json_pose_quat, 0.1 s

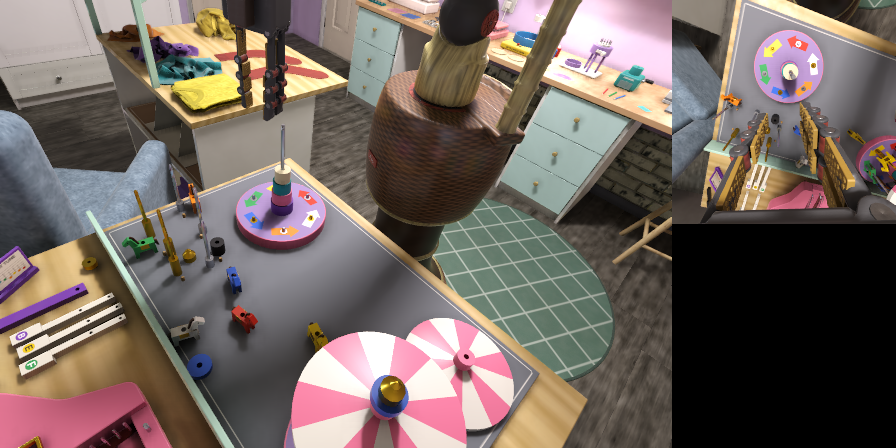R 557 182 321, 0 0 -100, -71 70 0, 42. Camera 638 780 618, -29 -66 -70, -95 29 12
{"arm": {"position": [0.557, 0.182, 0.321], "rotation": [0.001, 0.386, -0.922, 0.001], "gripper": 0.042}}

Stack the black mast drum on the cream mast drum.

{"arm": {"position": [0.612, 0.211, 0.321], "rotation": [0.002, 0.522, -0.853, 0.001]}}
